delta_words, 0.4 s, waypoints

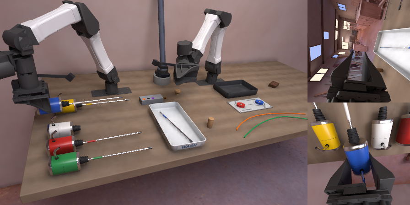R -351 434 655, 1 100 -1, 41 -1 -91, 51. L 121 346 767, 4 9 -100, 1 100 9, 30. Camera 520, 4 51 86, 100 -7 0

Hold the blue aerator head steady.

R left 5 down 49 near 1 tipaway 0 close 5 L right 1 away 1
